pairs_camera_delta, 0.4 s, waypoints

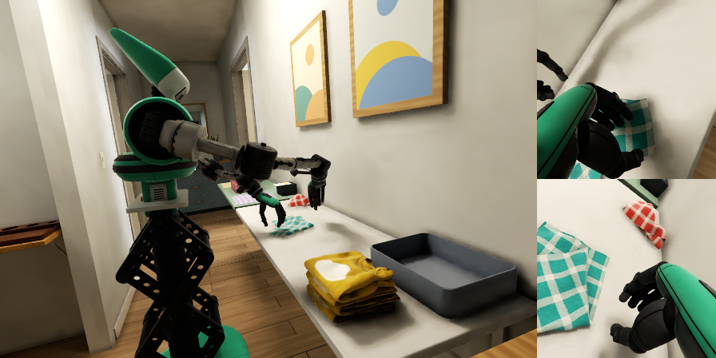R 201 117 1139, 10 98 15, -4 -15 99, 31, tips 15 24 124, 21 70 126, 4 69 125, -12 69 122, -28 71 109. L 17 187 1094, 11 98 15, -95 6 32, 41, tips 15 -19 124, 22 -74 126, 3 -74 126, -13 -74 122, -27 -75 109. Base. Camera 408, -9 -98 -16

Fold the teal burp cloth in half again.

R: thumb thumb_x=+0 thumb_y=+0 thumb_z=+0 index index_x=+0 index_y=+0 index_z=+0 ring ring_x=+0 ring_y=+0 ring_z=+0 little little_x=+0 little_y=+0 little_z=+0 | L: position x=-4 y=+0 z=-1 rotation rx=+1.6 ry=+13.8 rz=+2.2 grip=-1 thumb thumb_x=+0 thumb_y=-1 thumb_z=+0 index index_x=-1 index_y=+1 index_z=-1 middle middle_x=+1 middle_y=+0 middle_z=-1 ring ring_x=+0 ring_y=-1 ring_z=+0 little little_x=+0 little_y=-1 little_z=+0 | base forward=+0 left=+0 turn_left=+0.0
